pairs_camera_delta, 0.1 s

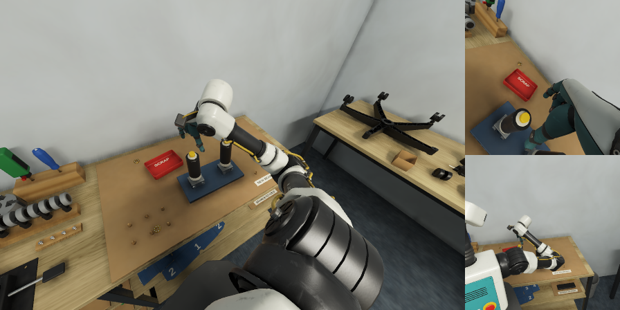R -143 -47 582, -7 70 72, -78 -49 40, 59, tips 15 -4 125, 15 96 125, 6 44 74, -10 40 66, -21 39 60. Base. Head -51 42. Camera 648, 6 -70 -71

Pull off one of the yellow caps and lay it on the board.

position x=-4 y=+15 z=+3 rotation rx=-0.1 ry=+0.0 rz=-0.1 grip=-12 thumb thumb_x=+0 thumb_y=+7 thumb_z=+0 index index_x=+0 index_y=-13 index_z=-11 middle middle_x=+0 middle_y=+0 middle_z=+0 ring ring_x=+0 ring_y=+0 ring_z=+0 little little_x=+0 little_y=+0 little_z=+0 | base forward=+0 left=+0 turn_left=+0.0
